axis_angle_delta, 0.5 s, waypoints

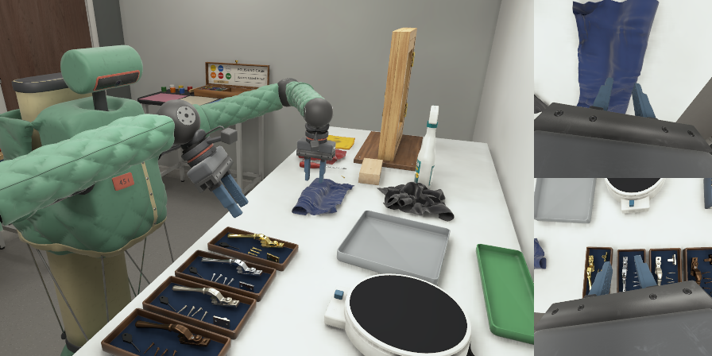R 650 -198 186, 55 15 -82, 27 -96 0, 40. L 647 274 73, 0 0 -100, -100 -6 0, 35. Base. Camera 1035 -833 558, -41 82 -39, 89 45 0

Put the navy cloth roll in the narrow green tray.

right position: -0.1 0.1 0.0; rotation: 0.44 0.61 -0.65 0.3
left position: -2.5 0.2 0.0; rotation: 0.03 -0.52 0.85 0.6
base: 2.2 -0.2 0.0
